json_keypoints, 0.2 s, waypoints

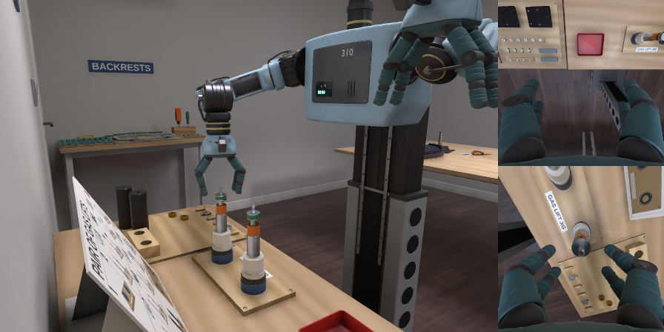R 413 -90 188, 2 5 -100, 94 -33 0, 67, tips 19 -43 132, 19 40 132, -19 40 132, -19 -40 132. L 321 372 412, 0 0 -100, 0 -100 0, 112, tips 19 66 131, 19 -66 131, -19 -66 131, -19 66 131. Base. Camera 758 632 416, -50 -84 -21, -86 51 0
{"right": {"points": [410.6, -96.4, 308.0, 371.6, -75.6, 188.2, 453.8, -104.6, 188.2], "thumb": [19.0, -42.9, 131.7], "index": [18.6, 40.4, 132.0], "middle": [-18.6, 40.0, 132.5], "ring": [-18.6, -39.5, 132.4]}, "left": {"points": [320.9, 371.6, 532.0, 320.6, 305.7, 412.0, 320.8, 437.4, 411.9], "thumb": [18.6, 66.1, 131.1], "index": [18.6, -66.1, 131.0], "middle": [-18.6, -66.1, 131.0], "ring": [-18.6, 66.1, 131.0]}, "base": [0.0, 0.0, 0.000]}

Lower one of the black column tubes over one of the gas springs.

{"right": {"points": [410.6, -96.4, 308.1, 367.3, -74.1, 188.3, 458.1, -106.1, 188.2], "thumb": [18.9, -46.4, 131.2], "index": [18.6, 46.4, 131.4], "middle": [-18.6, 46.5, 131.7], "ring": [-18.6, -46.5, 131.4]}, "left": {"points": [321.1, 371.8, 531.9, 320.8, 305.8, 412.0, 320.9, 437.5, 411.8]}, "base": [-0.1, -0.2, 0.000]}
